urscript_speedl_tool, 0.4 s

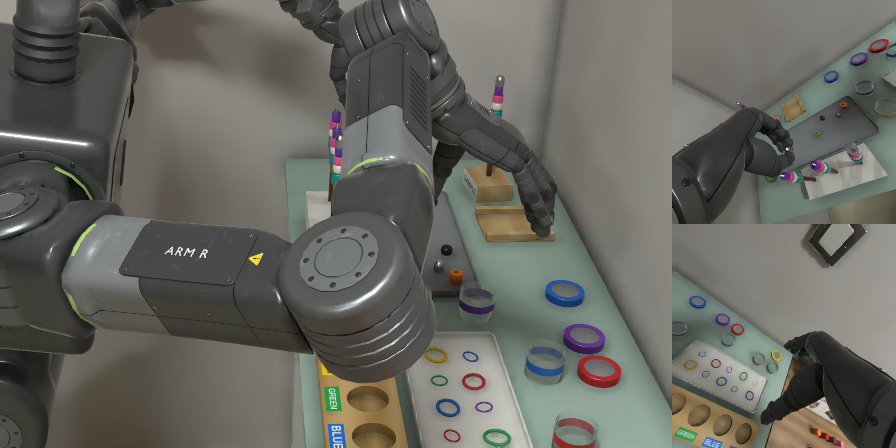R 165 529 987, 0 100 0, 100 0 7, 96, tips 15 -12 123, 21 106 124, 4 106 125, -13 107 122, -28 104 102. L 57 612 1454, 1 100 0, -99 1 -16, 5, tips 16 -36 124, 23 -57 125, 7 -56 126, -10 -43 56, -22 -42 51. Base. Camera 1584, 2 48 88, 100 -4 0

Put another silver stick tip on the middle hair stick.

speedl(in_tool([0.000, -0.001, 0.000, 0.00, 0.00, 0.00]), a=5) # right
rq_move(0) # right
set_thumb([0.000, 0.000, 0.000]) # right
set_index([0.000, 0.000, 0.000]) # right
set_middle([0.000, 0.000, 0.000]) # right
set_ring([0.000, 0.000, 0.000]) # right
set_little([0.000, 0.000, 0.000]) # right
speedl(in_tool([0.031, 0.071, -0.027, 0.00, 0.00, -0.15]), a=5) # left
rq_move(255) # left
set_thumb([0.000, 0.000, 0.000]) # left
set_index([0.000, 0.000, 0.000]) # left
set_middle([0.000, 0.000, 0.000]) # left
set_ring([0.000, 0.000, 0.000]) # left
set_little([0.000, 0.000, 0.000]) # left
set_base([0.000, 0.000, 0.000])
